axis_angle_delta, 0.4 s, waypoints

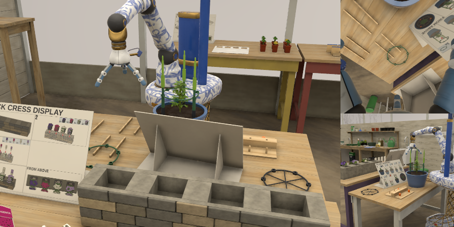R 548 104 328, -3 1 -100, 82 58 -2, 142, tips 0 -108 127, 96 55 128, -94 54 130. Base. Camera 1568 1064 769, -76 -53 -39, -57 82 0

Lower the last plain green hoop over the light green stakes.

position: 7.1 -3.3 -12.7; rotation: -0.08 0.01 -1.00 15.1; thumb: 0.0 0.0 0.0; index: -0.1 0.0 0.0; middle: -0.1 0.0 -0.1
base: 0.0 0.0 0.0
